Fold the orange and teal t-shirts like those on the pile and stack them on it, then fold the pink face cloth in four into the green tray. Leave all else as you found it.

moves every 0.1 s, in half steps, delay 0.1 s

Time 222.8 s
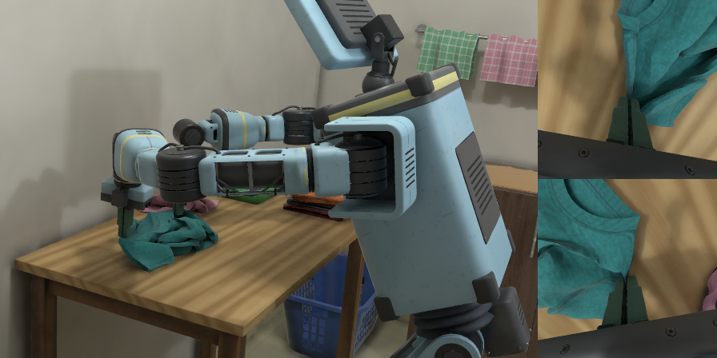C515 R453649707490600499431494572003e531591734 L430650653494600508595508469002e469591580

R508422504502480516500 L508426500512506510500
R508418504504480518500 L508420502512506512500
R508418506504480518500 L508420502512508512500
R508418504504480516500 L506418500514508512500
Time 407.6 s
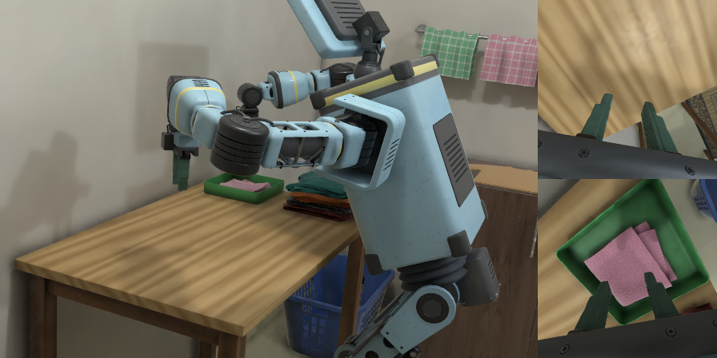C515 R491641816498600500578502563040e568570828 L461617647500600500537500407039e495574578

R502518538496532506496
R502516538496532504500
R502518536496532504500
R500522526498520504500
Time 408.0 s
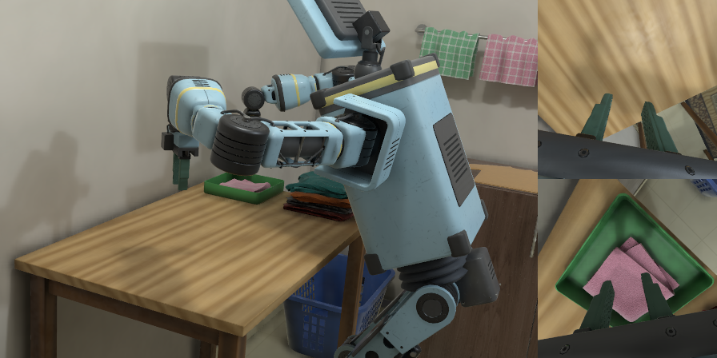C515 R491645824494600497591507542036e571573829 L461617647500600500537500407039e495574578

R500526514
R500528508
R498528508
R498528508
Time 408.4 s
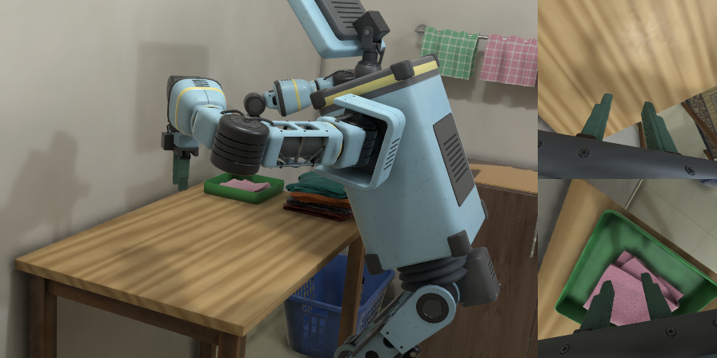C515 R491650827492600497593509536036e571576830 L461617647500600500537500407039e495574578

R500526508e492506498
R500516506
hold
hold
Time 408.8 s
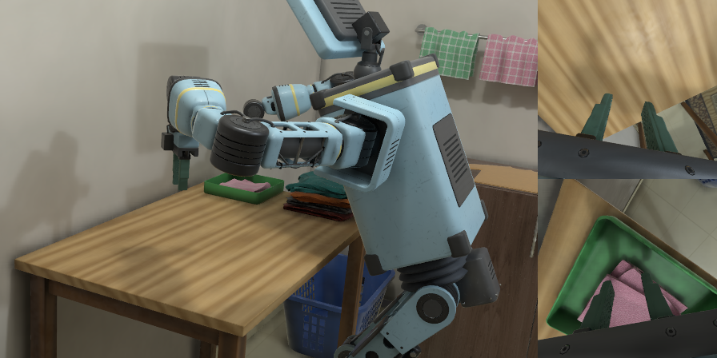C515 R491655828492600497593509536036e570577829 L461617647500600500537500407039e495575578

hold
R500510498
R500522496
R500526494
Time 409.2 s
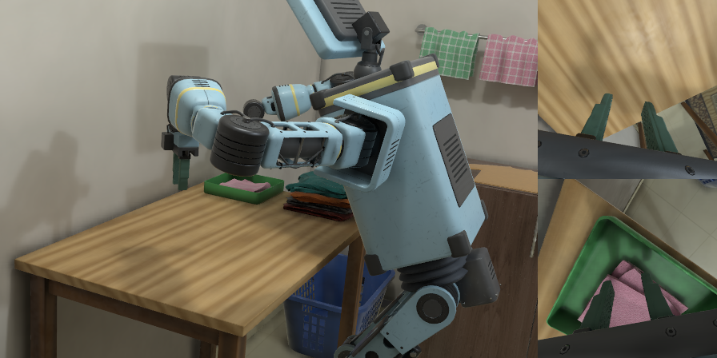C515 R491656828492600497593509536036e569578829 L461617647500600500537500407039e495575578

R500524494
R500514496
R500504500500500500497
R500500500
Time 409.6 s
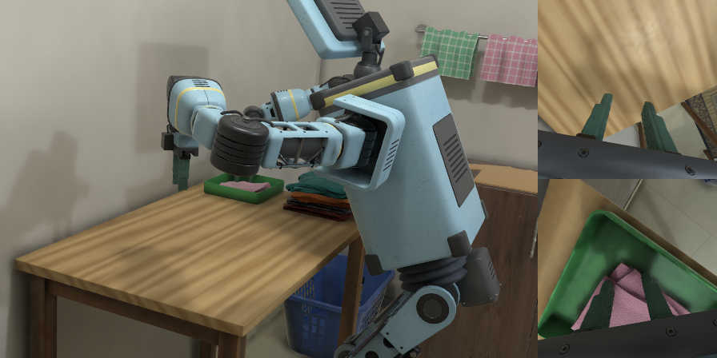C515 R491660827492600497593509536035e569580829 L461617647500600500537500407039e495575578

hold
hold
hold
R500506500
R500510500500500500503
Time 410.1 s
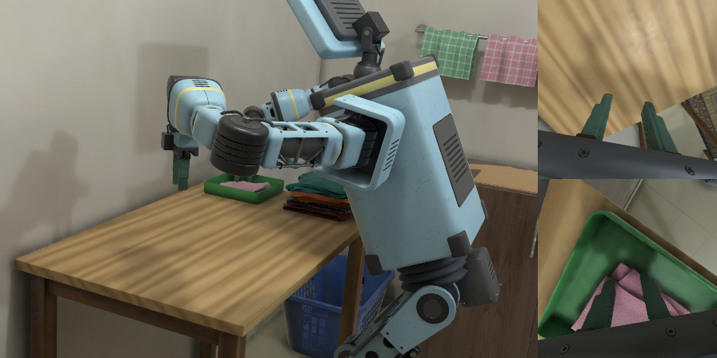C515 R491661827492600497593509536033e569580829 L461617647500600500537500407039e495575578

hold
R500504500500500500497
R500502500
hold
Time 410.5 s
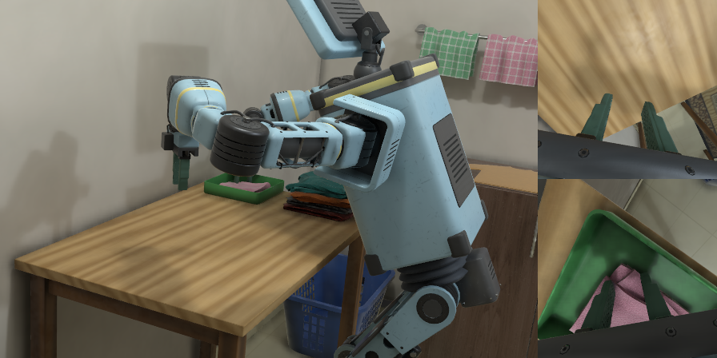C515 R491661827492600497593509536033e569580829 L461617646500600500537500407039e495575578

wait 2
R500504500
R500506500500500500503
R500506500
R500504500500500500497
hold
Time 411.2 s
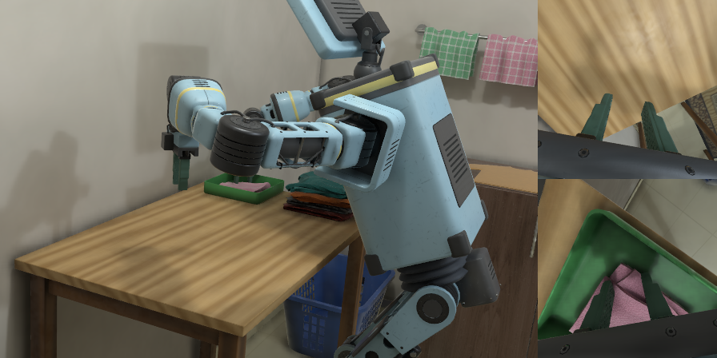C515 R491662827492600497593509536036e569581829 L461617646500600500537500407039e495575578

hold
hold
hold
R502504502500500500496
R504504502500500500490
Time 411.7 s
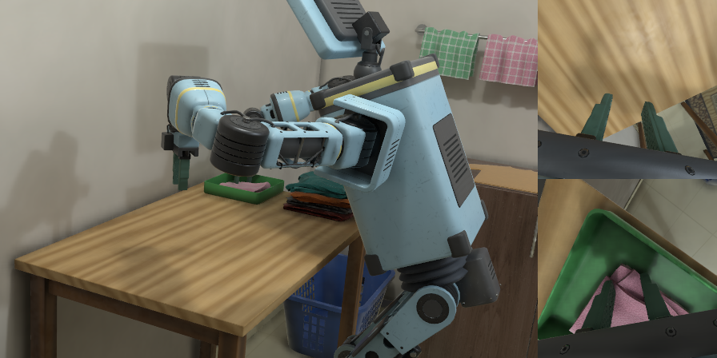C515 R491662827492600497593509536029e569581829 L461617646500600500537500407039e495575578

R506504502
R506504504500500498497
R506504504
R506504502500500500495
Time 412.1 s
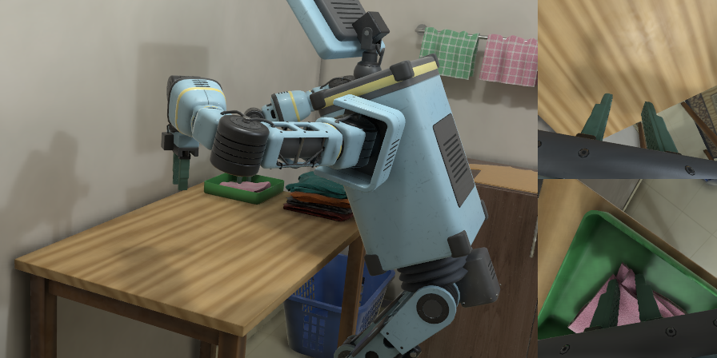C515 R492662827492600497593509536021e569581829 L461617646500600500537500407039e495575578

R506504502
R506504504
hold
hold
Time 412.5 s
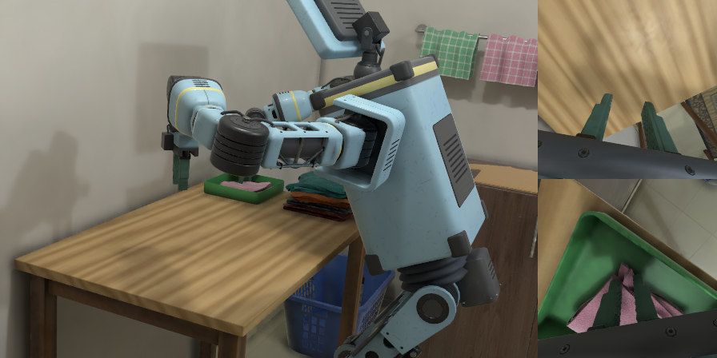C515 R493662828491600497593509536016e570581830 L461617646500600500537500407039e495575578

hold
R502496502
R502488502
R502484500
R500482500500500500506
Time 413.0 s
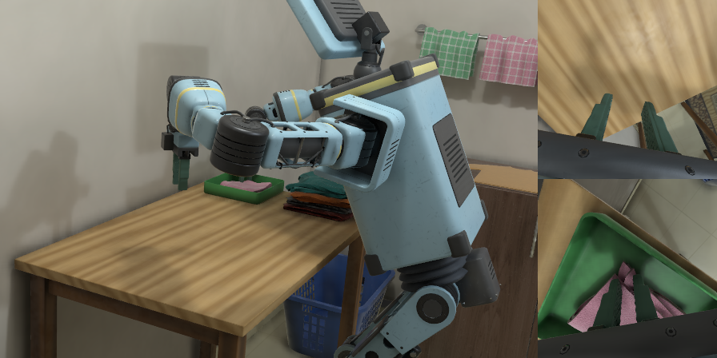C515 R493659828492600497593509536016e571580830 L461617647500600500537500407039e495575578

R498474500
R498468500500500500507e502480500
R500466500
R500468500500500498504
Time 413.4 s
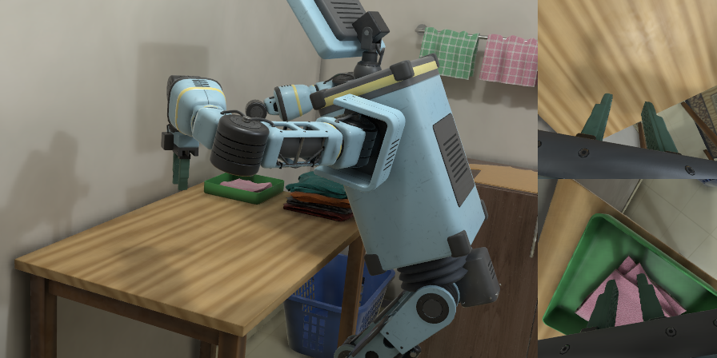C515 R493653828492600497593509536025e572576830 L461617647500600500537500407039e495574578

R500468500
R500468500500500500500
R500480500
hold
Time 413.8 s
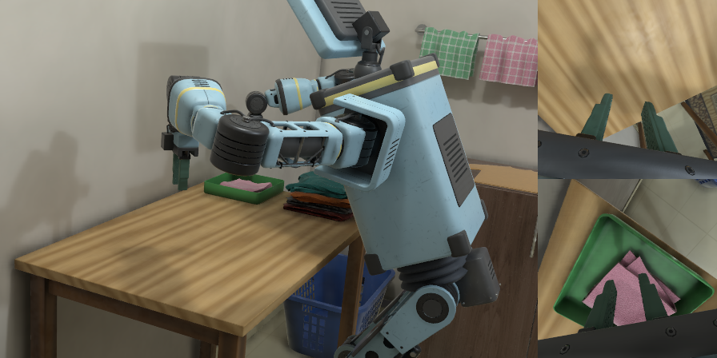C515 R493647828492600497593509536029e573574830 L461617646500600500537500407039e495574578

hold
R492506502500486496496
R484512502498472492492
R480514502498466492500
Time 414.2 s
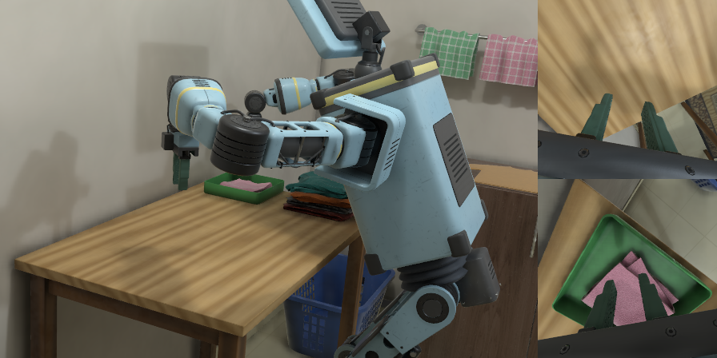C515 R491648828495600496589506545021e569575829 L461617647500600500537500407039e495574578

R480514502498466492495
R482514502498466492500
R482514502500468492496
R482514502500468492500
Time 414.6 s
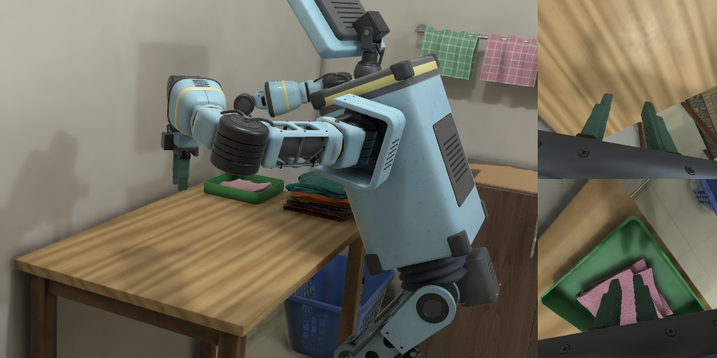C515 R487651829503600494575502566012e561579825 L461617647500600500537500407039e495574578

R482514502500466490496e454508470
R482514504498466490500
R482512504498470492500
R490518502500482496500
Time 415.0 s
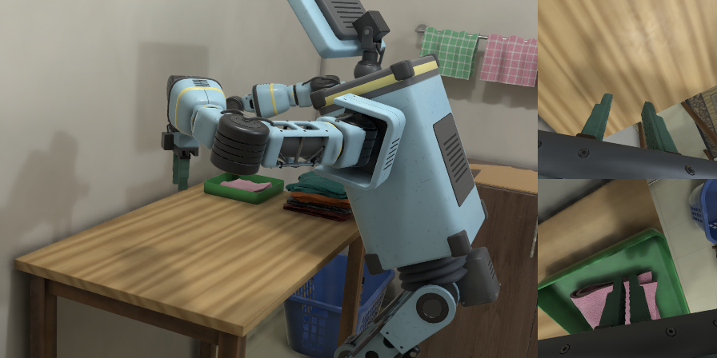C515 R483654829511599494556499583007e551582818 L461617646500600500537500407039e495574578

R496520500
R498522502500498500500
R500524502
R500522500
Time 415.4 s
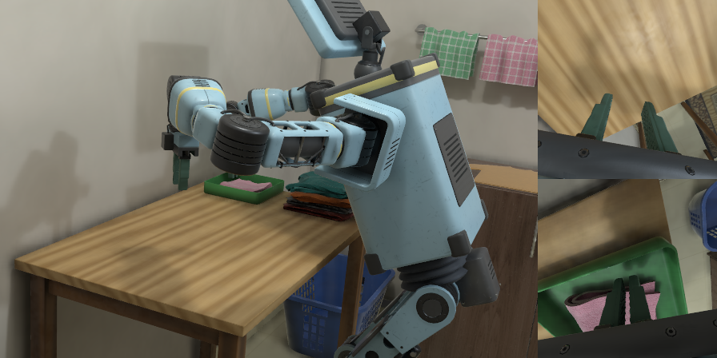C515 R482659829511599495554498584007e549585816 L461617647500600500537500407039e495574578

R500520500
R500514500
hold
hold
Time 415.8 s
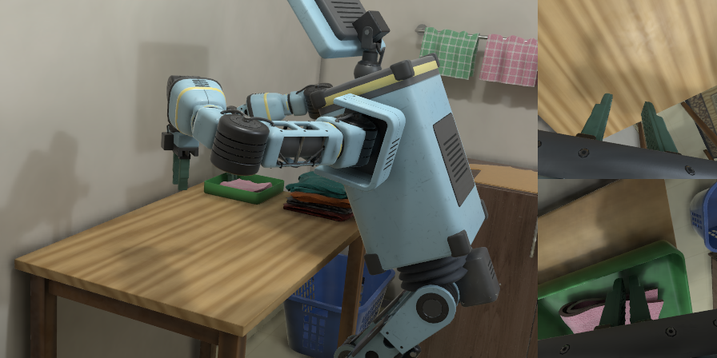C515 R482662829511599495554498584007e549587816 L461617647500600500537500407039e495574578

R502498500
R504496500
R506496500
R506496500
R508498500
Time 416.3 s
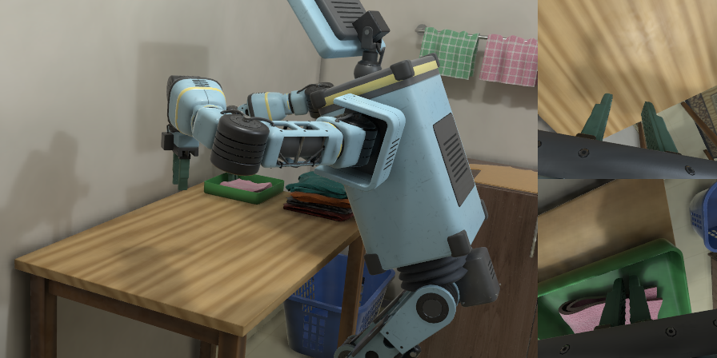C515 R483661829511599495554498584007e550586817 L461617647500600500537500407039e495574578

R510498502
R510500502
R510500502
R510500502
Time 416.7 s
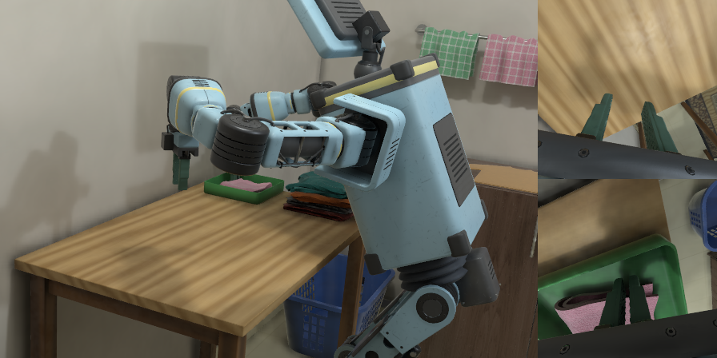C515 R485661830511599495554498584007e553585819 L461617647500600500537500407039e495574578

R510500502
R510500504
R510500504
hold
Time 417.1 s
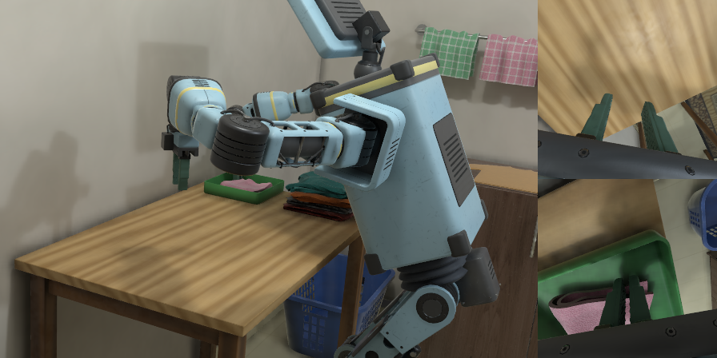C515 R487661830511599495554498584007e555585821 L461617647500600500537500407039e495574578

R502500500
hold
hold
R498496500
R496494502
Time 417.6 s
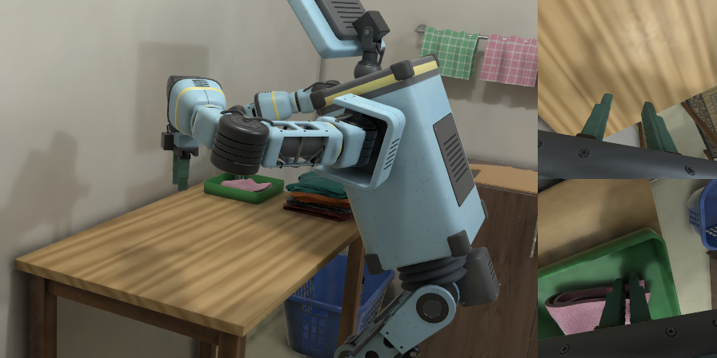C515 R488661830511599495554498584007e555584821 L461617647500600500537500407039e495574578

R494492502
R494492502
R494492502
R496490502500500500505
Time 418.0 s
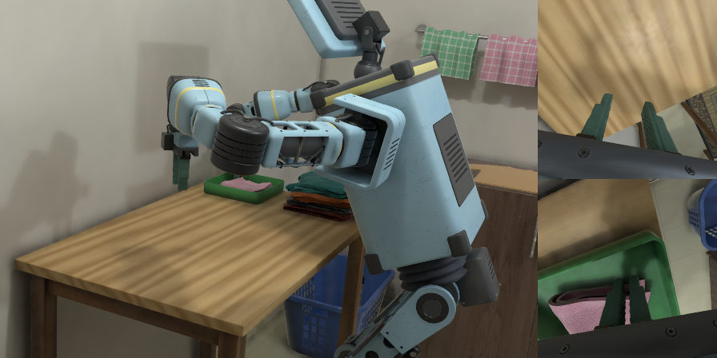C515 R487659831511599495554498584007e554584820 L461617647500600500537500407039e495574578

R498478502500498504500
R500464502500496506508e516470512
R502458502500494508500e520468516
R500456500500494508504
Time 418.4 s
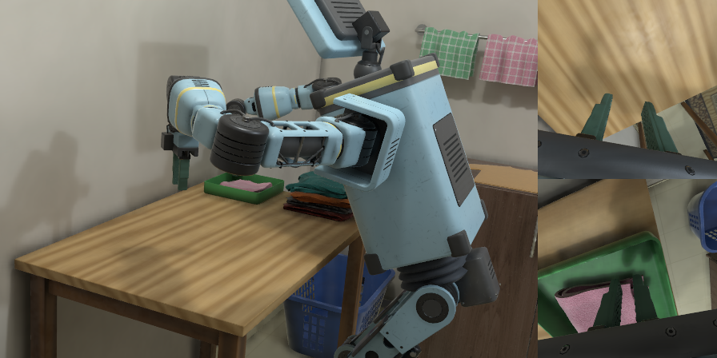C515 R486653831508600495552500585016e557579822 L461617647500600500537500407039e495574578

R502458502498494506500
R500460502498494506500
R500476500
hold
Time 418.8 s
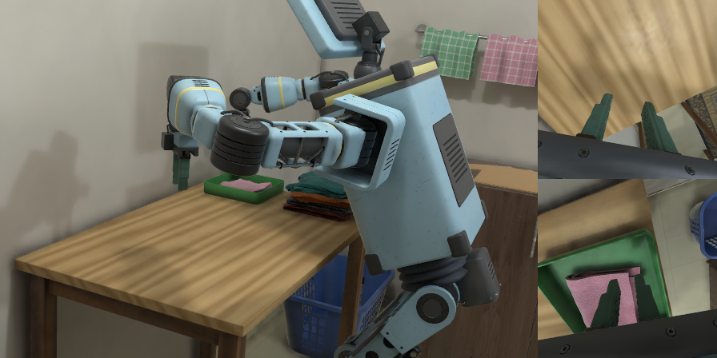C515 R487645831504600495548503588020e561576824 L461617647500600500537500407039e495575578

R500500500
hold
R504496498500500500518 L500500500500500500515
R522476490502494502500
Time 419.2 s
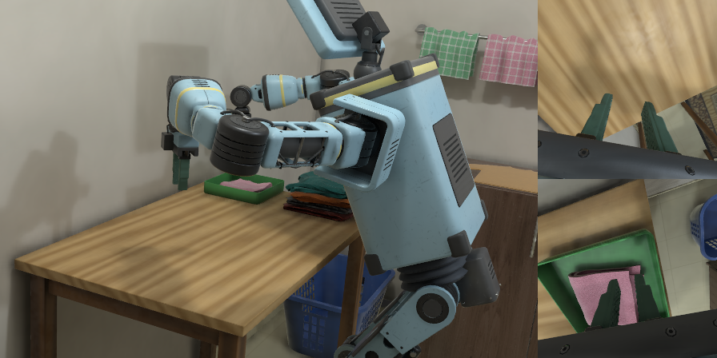C515 R487644831504600495548503588028e561576825 L461617647500600500537500407045e495575578

R540454482502488502528 L500500500500500500524
R550444478502486502500
R550444476502486502522 L502500500500500500514
R550446476502486502500e556468518 L500500500
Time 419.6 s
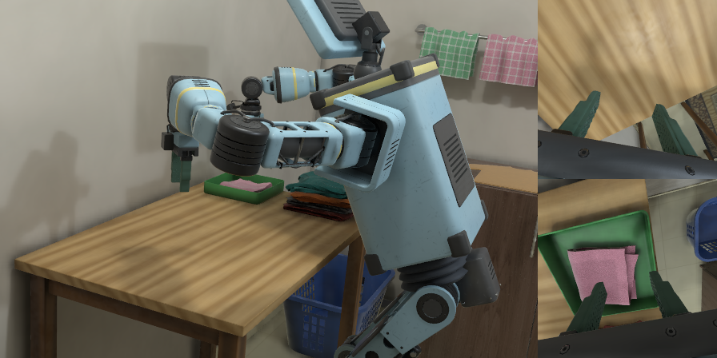C515 R497633827502600497539502592070e573570830 L461617647500600500537500407081e495575578

R550446478502486502522 L500500500500500500515
R550444478502486502500
R550444478502488500522 L500502500500500500515
R550444476500488500500
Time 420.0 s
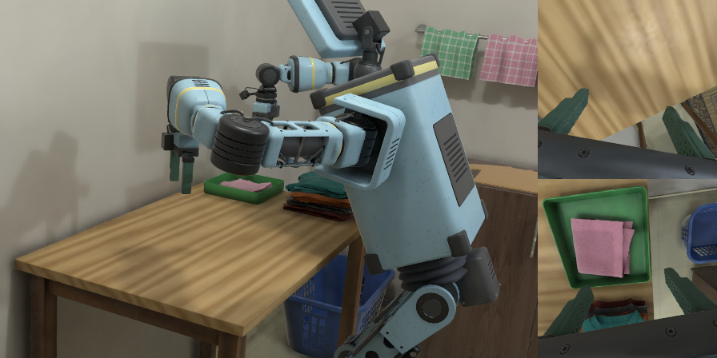C515 R508621822501600500530500596106e585565833 L461617647500600500537500407110e495574578

R546450478500488502500
R528470486500492502500
R510490496500496500500
hold
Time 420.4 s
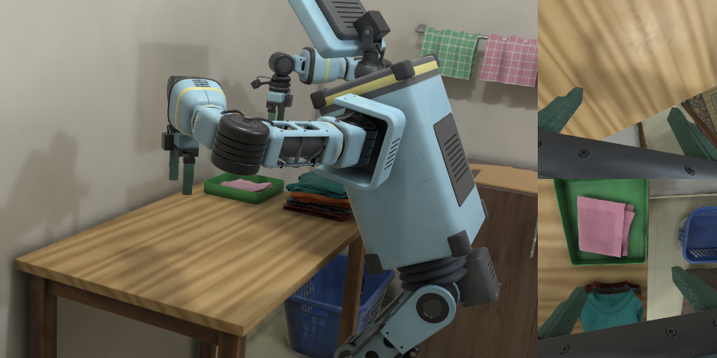C515 R515614819499600500523500597110e591563834 L461617646500600500537500407110e495574578

hold
hold
hold
B497500500
B489500500
